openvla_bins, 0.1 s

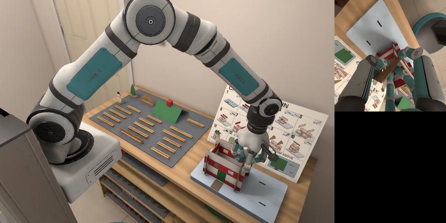R 282 172 786, -1 80 61, -80 -37 48, 17, tips 0 -16 144, 41 -13 147, 10 13 145, -10 13 145, -41 -13 147. Base. Camera 1577, -1 -81 -59

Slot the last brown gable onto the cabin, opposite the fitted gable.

128 128 128 128 128 128 31 128 128 128 128 128 128 128 128 128 128 128 129 128 128 128 128 128 128
